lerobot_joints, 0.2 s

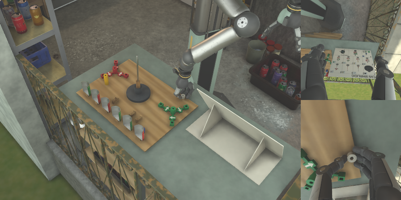R joints 80 -10 141 117 44 -30 68, 267 -367 27, -1 0 -100, -24 97 0, 19, tips 0 -17 144, 23 13 145, 0 20 147, -23 14 145. L joints 128 2 -110 93 -69 37 23, 482 -48 448, 0 0 -100, 93 37 0, 126, tips 0 76 145, 23 -74 147, 0 -74 147, -23 -74 147. Torso joints 887. Camera 1229 -950 1232, -62 25 -75, 38 92 0
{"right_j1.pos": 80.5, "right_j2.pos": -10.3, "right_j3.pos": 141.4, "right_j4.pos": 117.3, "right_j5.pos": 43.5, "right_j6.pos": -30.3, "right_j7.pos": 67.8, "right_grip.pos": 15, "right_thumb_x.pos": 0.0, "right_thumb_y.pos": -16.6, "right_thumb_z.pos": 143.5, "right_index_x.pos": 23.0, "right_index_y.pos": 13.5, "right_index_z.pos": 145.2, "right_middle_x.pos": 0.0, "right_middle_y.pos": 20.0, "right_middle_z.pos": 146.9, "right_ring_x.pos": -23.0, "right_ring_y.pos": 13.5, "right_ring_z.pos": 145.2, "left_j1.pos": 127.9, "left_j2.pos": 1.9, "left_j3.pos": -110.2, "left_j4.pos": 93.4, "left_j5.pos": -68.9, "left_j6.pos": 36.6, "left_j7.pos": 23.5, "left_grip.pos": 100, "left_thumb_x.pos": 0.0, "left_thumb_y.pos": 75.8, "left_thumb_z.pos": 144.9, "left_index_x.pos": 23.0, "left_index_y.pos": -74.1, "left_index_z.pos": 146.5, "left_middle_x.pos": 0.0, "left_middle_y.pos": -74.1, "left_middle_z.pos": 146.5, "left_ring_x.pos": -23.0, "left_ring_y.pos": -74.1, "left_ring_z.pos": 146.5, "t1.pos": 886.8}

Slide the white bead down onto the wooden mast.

{"right_j1.pos": 80.8, "right_j2.pos": -10.3, "right_j3.pos": 141.2, "right_j4.pos": 117.8, "right_j5.pos": 43.8, "right_j6.pos": -30.2, "right_j7.pos": 67.4, "right_grip.pos": 3, "right_thumb_x.pos": 0.0, "right_thumb_y.pos": -12.8, "right_thumb_z.pos": 142.6, "right_index_x.pos": 23.0, "right_index_y.pos": 13.2, "right_index_z.pos": 145.1, "right_middle_x.pos": 0.0, "right_middle_y.pos": 12.9, "right_middle_z.pos": 144.8, "right_ring_x.pos": -23.0, "right_ring_y.pos": 13.2, "right_ring_z.pos": 145.2, "left_j1.pos": 127.9, "left_j2.pos": 1.9, "left_j3.pos": -110.3, "left_j4.pos": 93.4, "left_j5.pos": -68.9, "left_j6.pos": 36.6, "left_j7.pos": 23.5, "left_grip.pos": 100, "left_thumb_x.pos": 0.0, "left_thumb_y.pos": 75.8, "left_thumb_z.pos": 144.9, "left_index_x.pos": 23.0, "left_index_y.pos": -74.1, "left_index_z.pos": 146.5, "left_middle_x.pos": 0.0, "left_middle_y.pos": -74.1, "left_middle_z.pos": 146.5, "left_ring_x.pos": -23.0, "left_ring_y.pos": -74.1, "left_ring_z.pos": 146.5, "t1.pos": 886.9}
